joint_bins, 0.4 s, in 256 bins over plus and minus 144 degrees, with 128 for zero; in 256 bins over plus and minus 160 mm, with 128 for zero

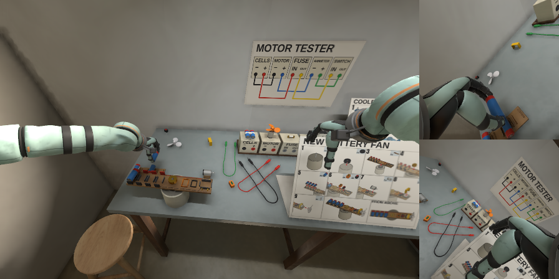R joints 60 77 -26 127 108 -112 95, 451 -254 1117, 0 0 -100, 100 1 0, 81, tips 13 -10 103, 18 89 104, 3 90 105. L joints 89 72 -97 101 71 -51 81, 572 281 940, 0 0 -100, -100 0 0, 44, tips 13 -11 105, 18 -67 105, 4 -67 105. Torso joints 260. Base. Camera 139 7 1398, 77 7 -64, 8 -100 -1

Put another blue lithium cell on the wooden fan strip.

128 128 128 128 128 128 128 255 128 128 128 128 128 128 128 128 128 132 134 129 136 133 124 128 91 128 128 128 128 128 128 128 128 128 128 128 128 128
